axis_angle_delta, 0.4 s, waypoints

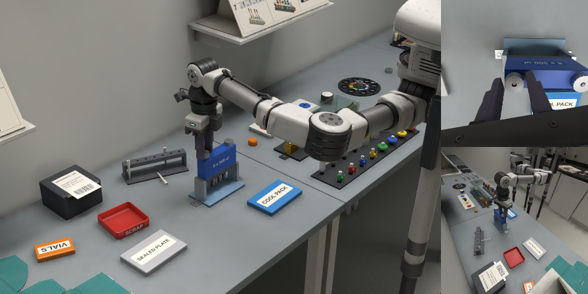R 633 372 148, 0 0 -100, 24 -97 0, 32. Base. Camera -412 1424 1038, 59 -63 -51, -73 -68 0

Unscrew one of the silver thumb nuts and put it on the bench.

position: 0.0 -0.1 -0.1; rotation: 0.00 -0.01 -1.00 57.4
